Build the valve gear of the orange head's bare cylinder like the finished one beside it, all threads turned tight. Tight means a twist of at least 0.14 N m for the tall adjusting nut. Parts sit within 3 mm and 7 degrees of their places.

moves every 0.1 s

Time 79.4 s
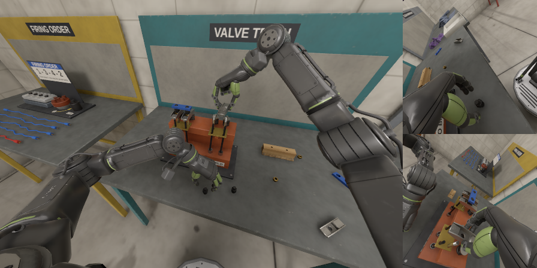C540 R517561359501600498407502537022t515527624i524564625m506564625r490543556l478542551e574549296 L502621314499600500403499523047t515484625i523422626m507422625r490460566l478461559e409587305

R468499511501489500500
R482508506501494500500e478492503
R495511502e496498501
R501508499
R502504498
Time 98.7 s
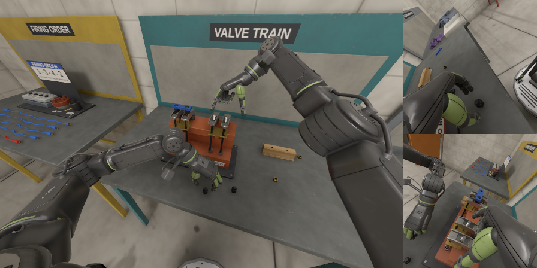C540 R523566358493596471404502529071t515488623i515605623m506543577r490540566l479539559e561540297 L502621314499600500403499523047t515484625i523422626m507422625r490460566l478461559e409587305

hold
hold
hold
hold
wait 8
R505497493t500509502i500484502
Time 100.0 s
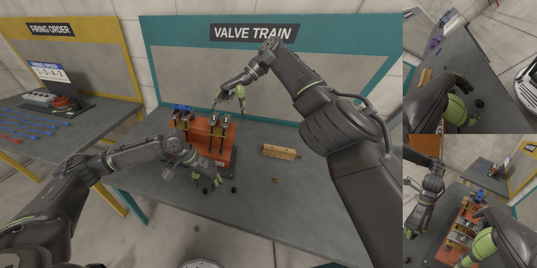C540 R523566358493596471404502529072t515488623i515606624m506544574r490540566l479539559e561540297 L502621314499600500403499523047t515484625i523422626m507422625r490460566l478461559e409587305

R510496487501500500500t500512502i500482502e533503496
R518494479502500500500t500514501i500484501
R524492472503500499500t500511500i500488500
R528492468504500499500t500509499i500488500
R530495466504499499500t500511500i500495500
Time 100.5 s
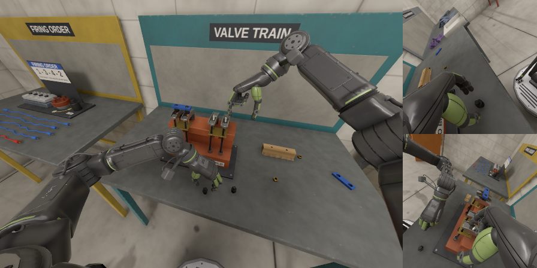C540 R534563346495597477404502529041t515506624i515580625m506544574r490540566l479539559e586543290 L502621314499600500403499523047t515484625i523422626m507422625r490460566l478461559e408587305

R531502468503499499500t500512500i500495500
R531510473503500499500t500503500i500496500
R530520479504500499500t500505500i500491499m500500497r500500498l500500498
R528529484504499499500t500498500i500499500m501500500r499500500l500500501e530517476
R527537489504499499500t500505500i500497500m500500499l501500500
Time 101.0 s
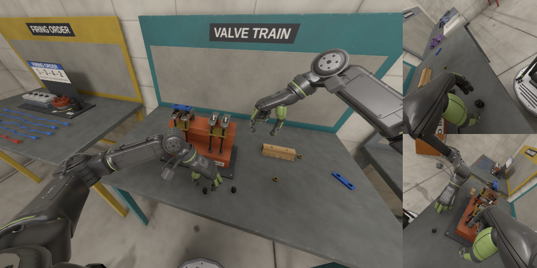C540 R551574334497599484404502528030t515514625i515575625m506543573r490540565l479539559e607551277 L502621314499600500403499523047t515484625i523422626m507422625r490460566l478461559e408587305

R527540491503500499500t500502500i500504501m500500502r500500501l500500501
R527542492503500499500i500502500
R526542492504500498500m500500501
R526542492504500498500
R527542492504500499500e514516478
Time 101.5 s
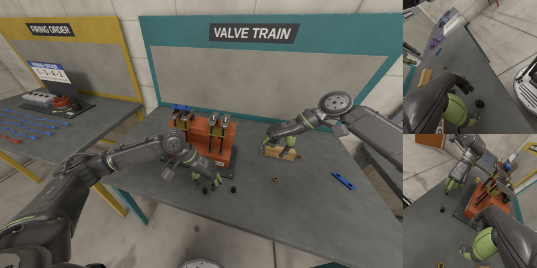C540 R565598331499600490404502528029t515516625i515577625m506543574r490540566l478539559e618563265 L502621314499600500403499523047t515484625i523422626m507422625r490460566l478461559e408587305

R526542492505500499500e513515477
R526542491505500498500e511515478
R524542492504500498500e508515481
R521540493503500499500e505514486
R514534495e502511492
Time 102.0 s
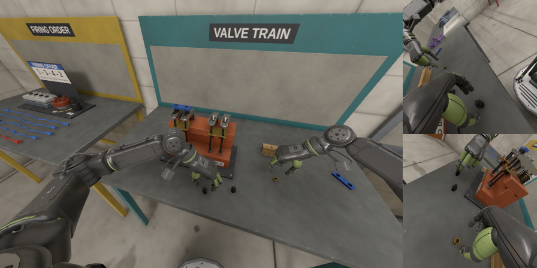C540 R578621327501600497404502528029t515516625i515577625m506543574r490540566l478539559e623571254 L502621314499600500403499523047t515484625i523422626m507422625r490460566l478461559e408587305

R506526497
R500515499
hold
hold
R499498499
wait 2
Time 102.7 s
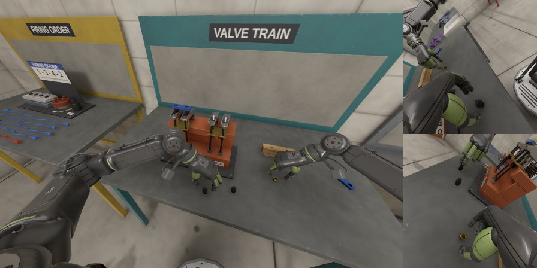C540 R579626327501600497404502528029t515516625i515577625m506543574r490540566l478539559e623573253 L502621314499600500403499523047t515484625i523422626m507422625r490460566l478461559e408587305

R498498501
hold
hold
hold
R499504500501500499500t500505500i500495500
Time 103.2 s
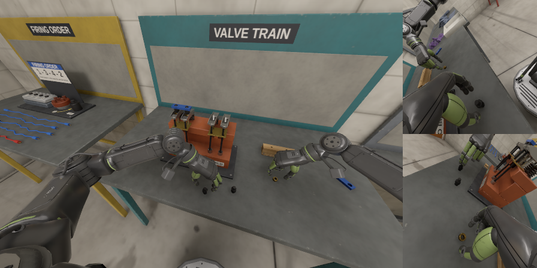C540 R579626327501600497404502528029t515516625i515577625m506543574r490540566l478539559e623573253 L502621314499600500403499523047t515484625i523422626m507422625r490460566l478461559e408587305

R499510500
R499513500t500505500
R499511500t500505500i500495500
R499508499t500504500
R499505499t500504500i500495500
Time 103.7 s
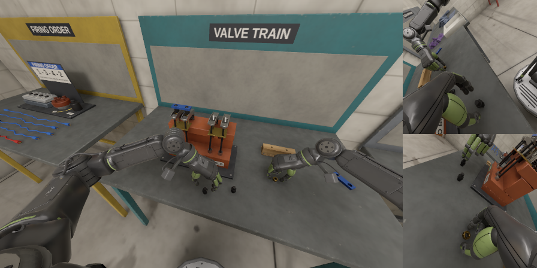C540 R578632327501600498404502528018t515524625i516569625m506543574r490540566l478539559e622576253 L502621314499600500403499523047t515484625i523422626m507422625r490460566l478461559e408587305

Rt500505500i500495500
R500501499t500505500
Rt500505500i500495500
Rt500505500i500494500
Rt500505500i500494500
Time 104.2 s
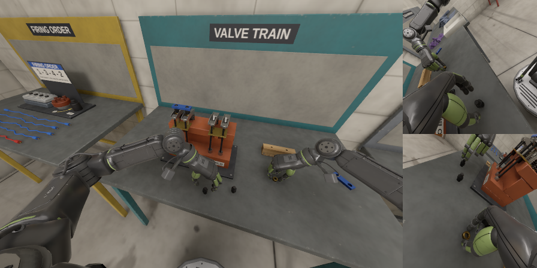C540 R578632328501600498404501528009t515530625i515565626m506543574r490540566l478539559e622576253 L502621314499600500403499523047t515484625i523422626m507422625r490460566l478461559e408587306

Rt499505500i500493500
Rt500505500i501492500
Rt500501499i501496499
Rt501505498i501492497m500500499
R501500499t501510497i502488496m500500497r500500497l501500498
